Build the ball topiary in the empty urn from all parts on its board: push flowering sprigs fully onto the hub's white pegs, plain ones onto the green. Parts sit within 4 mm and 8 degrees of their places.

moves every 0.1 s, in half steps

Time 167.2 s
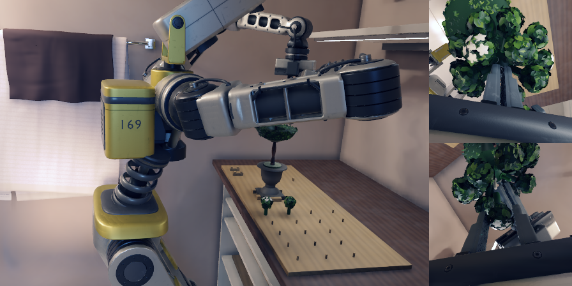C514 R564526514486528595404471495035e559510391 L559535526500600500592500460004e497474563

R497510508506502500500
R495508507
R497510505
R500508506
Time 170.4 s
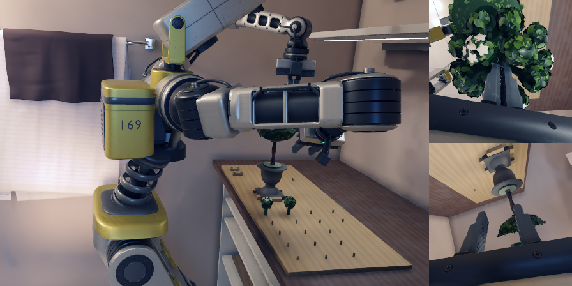C514 R564567499481564575402491483038e560515389 L559535526500600499600500490004e496472560

R488608516470486481500 L500500500501468501500
R488608516471486483500 L500500500500468500500
R491608514475488485500 L500498500500466500500e499500501
R492602512485494489500 L500498500500466500500e502506509
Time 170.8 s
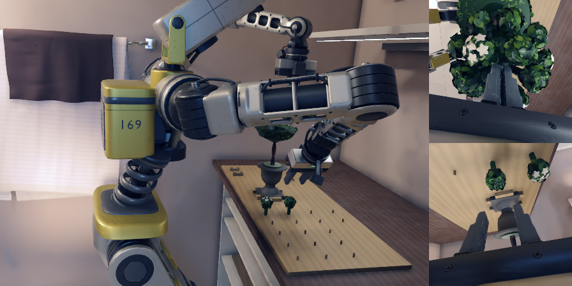C514 R562591503483580558403499474038e566513408 L559535526500600500599500516004e497472560

R494590511493498495500 L500500500500466500500
R494564505 L500500500500466500500
R493540501 L499498499500466500500
R494518500 L499498499500466500500
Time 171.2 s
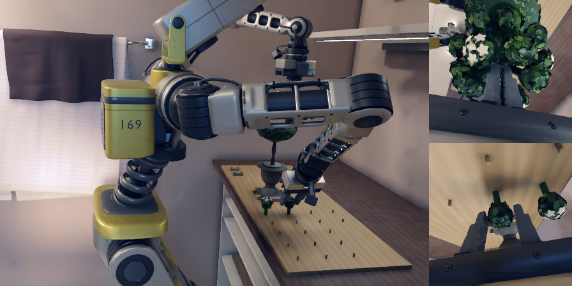C514 R560606504484582555404500473038e569518416 L559535526500600500591500541004e496471560

L500500500500468500500
L500500500500474500500
L500500500500482500500
L500500500500490500500
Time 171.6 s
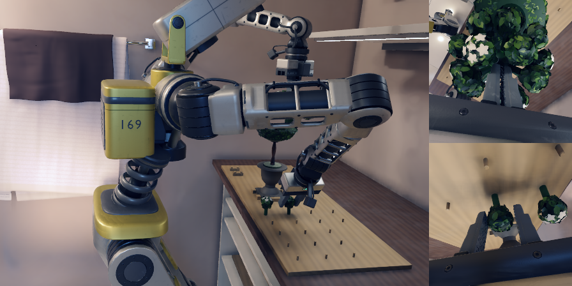C514 R560607504484582555404500473038e569518417 L559535526500600500581500558004e495470558

hold
hold
R500500500500500500497
R500500500500500500496
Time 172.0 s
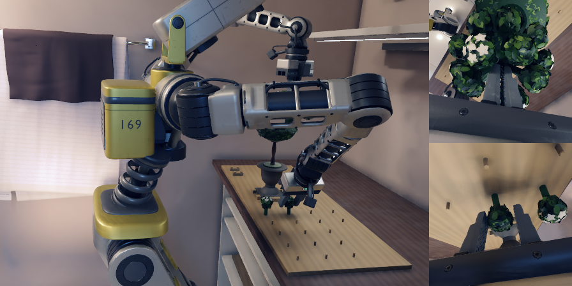C514 R560607504484582555404500473038e569518417 L559535526500600500580500559004e495470558

hold
R499500499500500500497
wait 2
R500500500
R503500500
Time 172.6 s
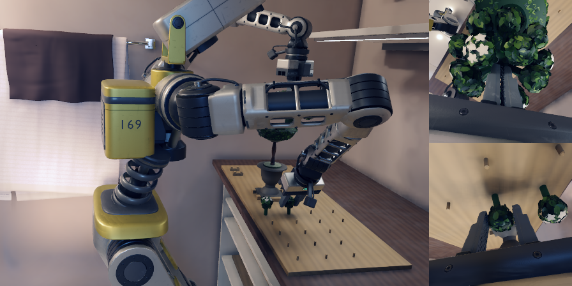C514 R560607504484582555404500473034e569518417 L559535526500600500580500559004e495470558

R507498502
R507492502
R507478502
R506448500
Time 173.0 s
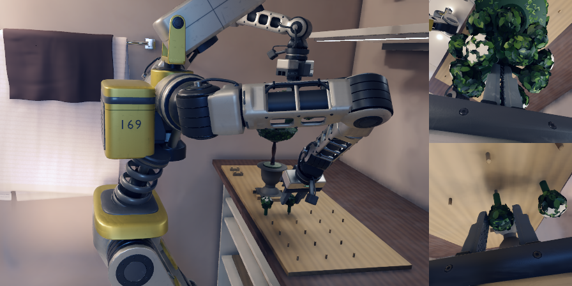C514 R561604504484582555404499473035e569518415 L559535526500600500580500559004e495470558

R503422500503500500496
R503406497507498502508
R507398496512496505500
R512394495518496508500
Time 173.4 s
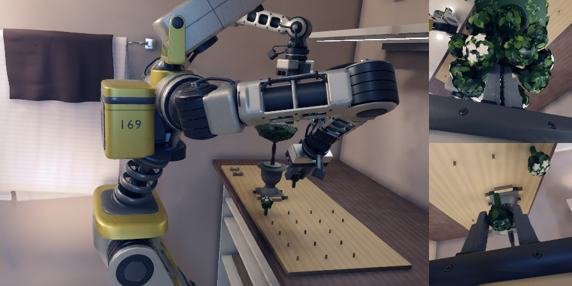C514 R562582504482578561404500472035e566511406 L559535526500600499580500559004e495470558

R513394494522496510500
R512394492524494508500
R512394492524494508500
R515392492524494508500
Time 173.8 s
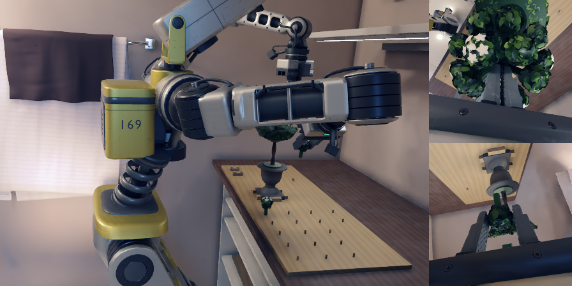C514 R565559502475565572405499468035e562513394 L559535526500600499580500559004e495470558

R515392492524496508500
R515394492522496510500
R513394496522494510500
R505398512521496508500
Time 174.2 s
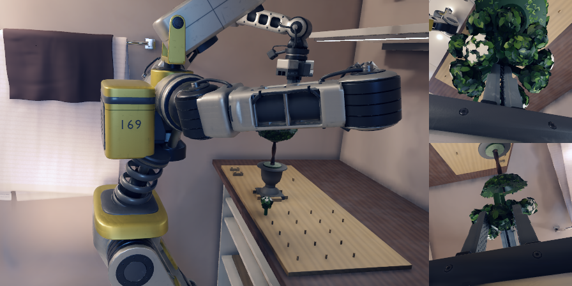C514 R568535501468550581407498464035e559514389 L559535526500600500580500559004e495470558

R495408531517498507500
R485434549508498503500
R481462554
R487484536
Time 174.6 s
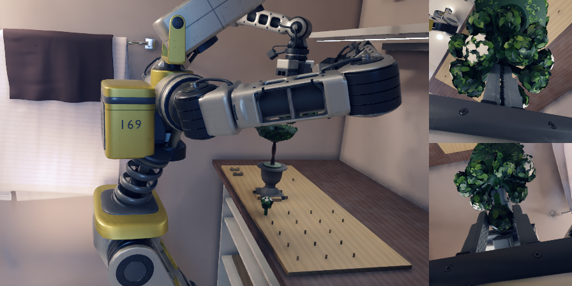C514 R565523510466545583407498463035e562510396 L559535526500600500580500559004e495470558

hold
hold
R501502499
hold
hold
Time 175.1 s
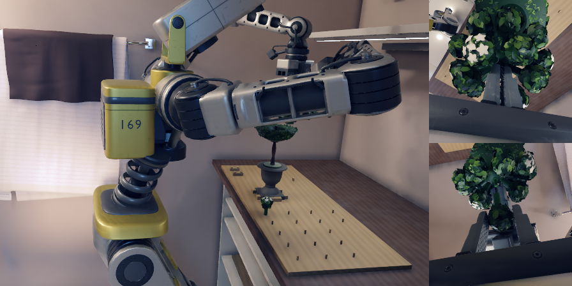C514 R565523511466545583407498463035e562509397 L559535526500600500580500559004e495470558

R497506505512500505509
R495514512522500510500
R496518514525500513500
R496516514523498511500
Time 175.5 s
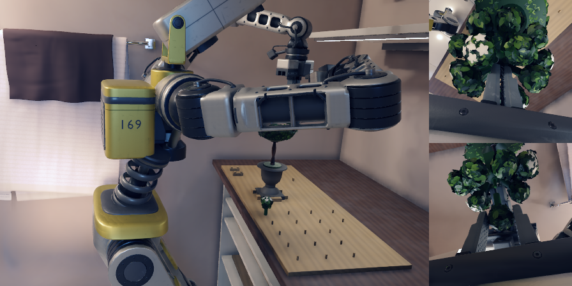C514 R564525513464532588407498463035e563517396 L559535526500600500580500559004e495470558

R495514512514498506500
R495512510
R495508507
R497508505
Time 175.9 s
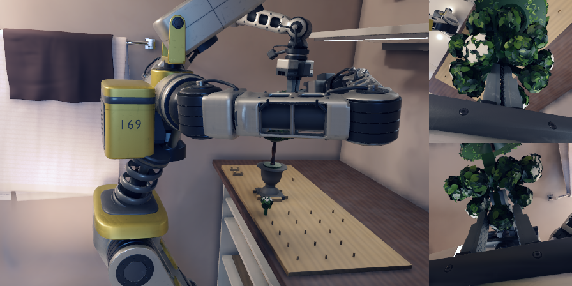C514 R563528515462525589408497462035e564521397 L559535526500600500580500559004e495470558

R497508505
R497506505
hold
hold
